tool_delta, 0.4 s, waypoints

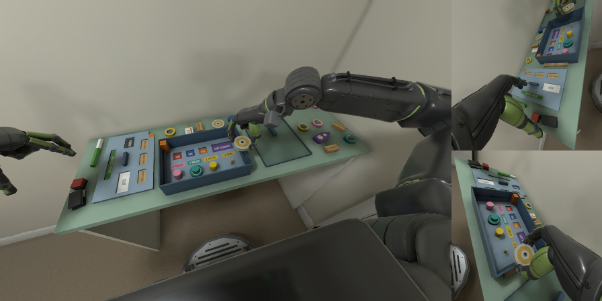R 53 359 318, -4 100 -8, -83 1 55, 48, tips 16 14 124, 24 77 125, 6 78 125, -10 42 56, -22 42 51. L -423 298 181, 0 100 0, -48 0 -88, 96, tips 15 12 123, 24 -105 124, 6 -106 125, -10 -40 66, -21 -39 60. Base. Head -15 52. Camera 1264, 0 79 62, 100 0 0

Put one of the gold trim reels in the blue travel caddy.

R532510541500500492486t501515498i499493499m500492498r500500500l501499500 L500500500500500500500t500500500i500500500m500500500r500500500l500500500 B500500500
